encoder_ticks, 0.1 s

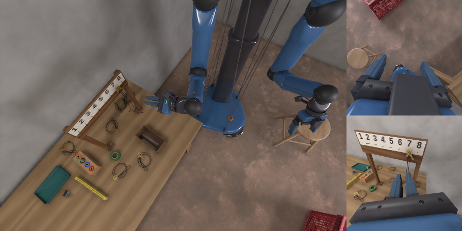R joints -9 16 109 -82 -106 -138, 492 -368 381, -1 -96 -26, -97 -6 24, 13. L joints 25 -4 140 0 -113 0, 394 362 256, 35 16 -92, 42 -91 0, 94. Torso joints 760. Base. Camera 788 -95 1102, -33 -18 -93, -30 95 -8
1950,2233,3291,1111,843,480,13,2333,2004,3640,2049,759,2047,94,760,0,0,2048

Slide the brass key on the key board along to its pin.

1979,2242,3260,1072,840,402,13,2333,2004,3640,2049,760,2047,94,760,0,0,2048
